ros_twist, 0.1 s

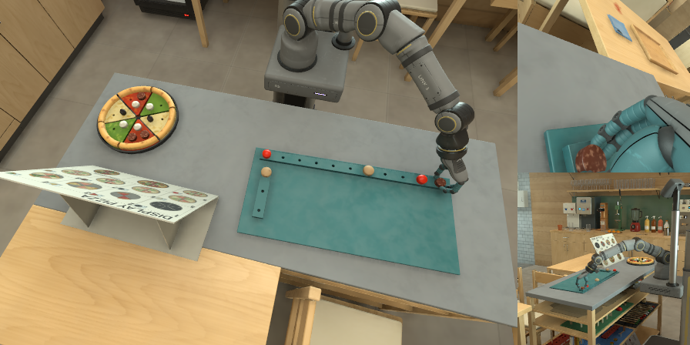R 460 504 31, 0 0 -100, 77 64 0, 23, tips 13 20 104, 18 56 106, 3 54 105. Base. Camera 880 64 763, -40 -11 -91, -24 97 -1

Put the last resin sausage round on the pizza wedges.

twist: {linear: {x: -0.001, y: 0.004, z: 0.044}, angular: {x: 0.00, y: 0.00, z: 0.00}}
gripper: {position: 0.006}
thumb: {thumb_x: 0.000, thumb_y: 0.000, thumb_z: 0.000}
index: {index_x: 0.000, index_y: -0.012, index_z: -0.001}
middle: {middle_x: 0.000, middle_y: 0.000, middle_z: 0.000}
cmd_vel: {linear: {x: 0.000, y: 0.000}, angular: {z: 0.00}}
